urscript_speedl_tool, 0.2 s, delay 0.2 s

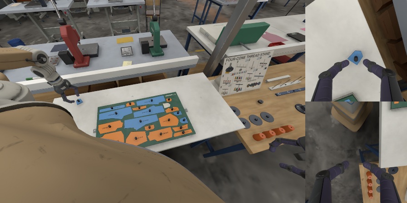R 462 423 37, 0 100 0, -8 0 100, 34, tips 0 -26 146, 0 25 146. L -524 557 403, 1 100 0, 20 0 98, 34, tips 0 26 146, 0 -25 147. Base. Head 28 56. Camera 604, 0 83 56, 100 0 0

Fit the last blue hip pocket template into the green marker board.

speedl(in_tool([0.000, 0.000, 0.000, 0.00, 0.00, 0.00]), a=5) # right
rq_move(186) # right
set_thumb([0.000, 0.000, 0.000]) # right
set_index([0.000, 0.000, 0.000]) # right
speedl(in_tool([-0.002, 0.000, 0.044, 0.00, 0.00, 0.00]), a=5) # left
rq_move(219) # left
set_thumb([0.000, -0.021, 0.000]) # left
set_index([0.000, 0.018, 0.000]) # left
set_base([0.000, 0.000, 0.00])
set_head([0.00, 0.00])
